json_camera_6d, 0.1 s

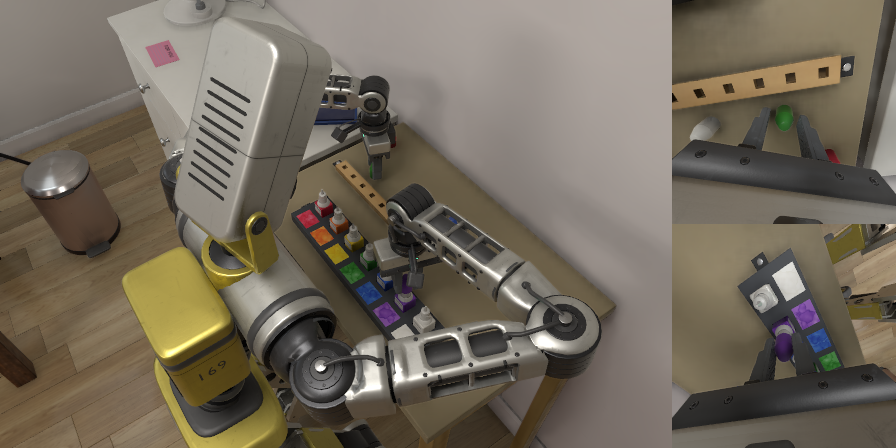R 129 110 1039, 6 65 76, -96 24 -12, 23. L 91 -133 1332, 6 65 76, -17 -74 64, 38. Base. Camera 962, -6 -65 -76
{"right": {"position": [0.129, 0.110, 1.039], "rotation": [0.261, 0.725, -0.638, -0.963, 0.237, -0.125], "gripper": 0.023}, "left": {"position": [0.091, -0.133, 1.332], "rotation": [-0.983, 0.173, -0.067, -0.175, -0.744, 0.645], "gripper": 0.038}, "base": [0.000, 0.000, 0.000]}

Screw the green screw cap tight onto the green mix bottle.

{"right": {"position": [0.130, 0.117, 1.047], "rotation": [0.261, 0.725, -0.637, -0.963, 0.238, -0.124], "gripper": 0.000}, "left": {"position": [0.092, -0.125, 1.341], "rotation": [-0.983, 0.174, -0.066, -0.175, -0.745, 0.644], "gripper": 0.000}, "base": [0.000, 0.000, 0.000]}
